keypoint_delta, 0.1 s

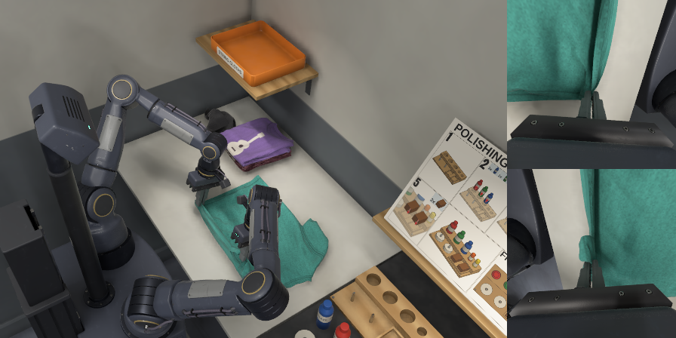R 12 1323 938, -21 97 -15, 81 26 53, 3. L -134 1359 1174, -21 97 -14, -81 -26 -53, 3. Base. Camera 1404, 2 72 70, 100 -3 0

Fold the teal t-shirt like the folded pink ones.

R531499520490496494482496489 L517500511491494494483494489
